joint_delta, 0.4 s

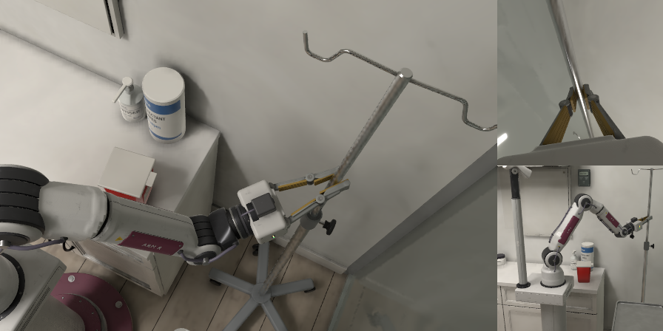R joints 60 27 109 -19 -62 14, 453 -593 515, 71 -66 24, 68 73 0, 16. Camera 22 -523 1338, 42 10 -90, 42 -90 10

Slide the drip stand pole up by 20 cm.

R501446455481582540484
